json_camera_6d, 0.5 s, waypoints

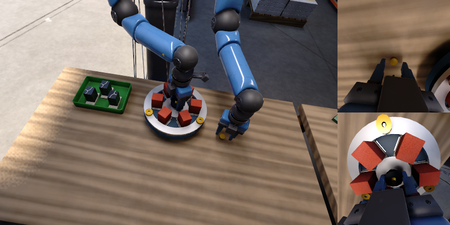R 33 -41 711, -8 55 83, -40 -78 47, 45. L 233 88 724, -8 55 83, -90 -40 18, 46. Base. Camera 673, 8 -55 -83
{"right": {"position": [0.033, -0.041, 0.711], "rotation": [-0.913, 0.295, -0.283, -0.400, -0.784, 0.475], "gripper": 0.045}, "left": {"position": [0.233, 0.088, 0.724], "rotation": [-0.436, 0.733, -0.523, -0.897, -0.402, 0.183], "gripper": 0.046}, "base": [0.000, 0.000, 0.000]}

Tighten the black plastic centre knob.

{"right": {"position": [0.033, -0.040, 0.711], "rotation": [-0.862, -0.459, 0.215, 0.500, -0.702, 0.507], "gripper": 0.057}, "left": {"position": [0.233, 0.088, 0.724], "rotation": [-0.446, 0.728, -0.521, -0.892, -0.412, 0.188], "gripper": 0.046}, "base": [0.000, 0.000, 0.000]}
